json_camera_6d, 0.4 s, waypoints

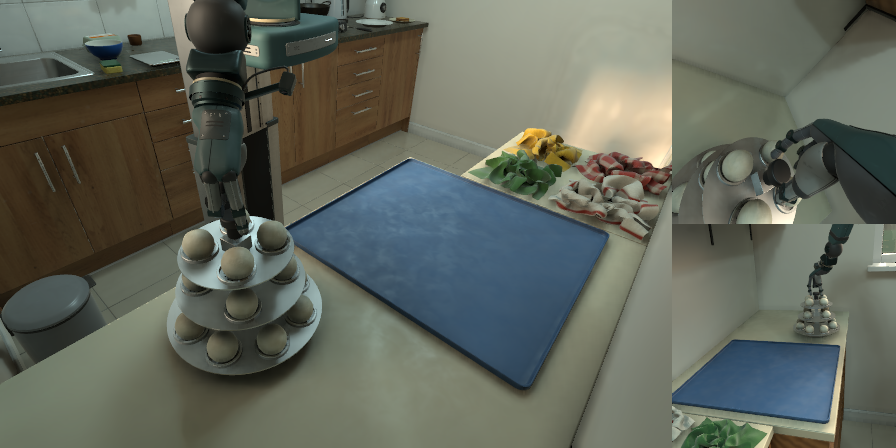R -136 -11 502, -3 81 59, 1 59 -81, 15, tips -2 25 125, 31 67 126, 6 44 70. Base. Camera 494, 3 -81 -59
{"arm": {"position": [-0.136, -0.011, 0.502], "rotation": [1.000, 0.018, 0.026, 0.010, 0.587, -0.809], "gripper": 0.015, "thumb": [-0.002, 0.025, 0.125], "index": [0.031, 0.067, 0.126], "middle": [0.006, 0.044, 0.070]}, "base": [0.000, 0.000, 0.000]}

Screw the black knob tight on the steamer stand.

{"arm": {"position": [-0.136, -0.011, 0.502], "rotation": [1.000, 0.016, 0.026, 0.011, 0.588, -0.809], "gripper": 0.000, "thumb": [0.007, 0.040, 0.125], "index": [0.026, 0.052, 0.122], "middle": [0.006, 0.044, 0.070]}, "base": [0.000, 0.000, 0.000]}
